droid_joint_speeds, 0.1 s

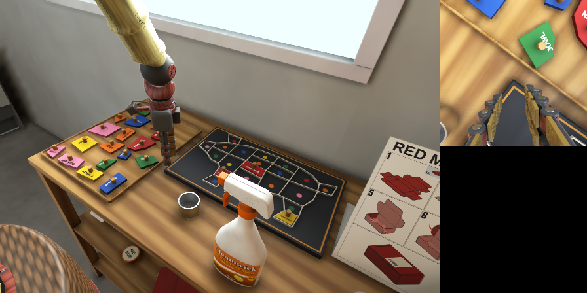R joints -23 19 36 93 -2 31 62, 527 206 934, 1 -1 -100, 62 79 -1, 34. Torso joints 311. Base. Camera 216 -310 1450, 57 54 -63, 72 -69 6

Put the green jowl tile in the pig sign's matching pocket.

[-0.36, 0.08, 0.03, -0.07, 0.09, -0.11, 0.27, 0.74, 0.000, 0.000, 0.000, 0.00]
